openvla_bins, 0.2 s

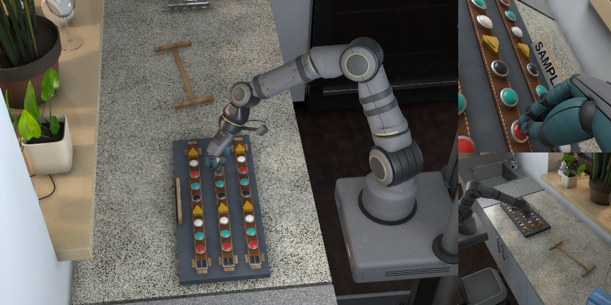R -27 41 1949, 3 69 72, -77 47 -43, 0, tips 13 39 103, 20 44 105, 5 41 104. Base. Camera 1481, -3 -69 -72

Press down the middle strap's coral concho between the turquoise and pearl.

125 110 134 129 133 133 0 128 128 128 128 128 128 128 128 128 128 128 128
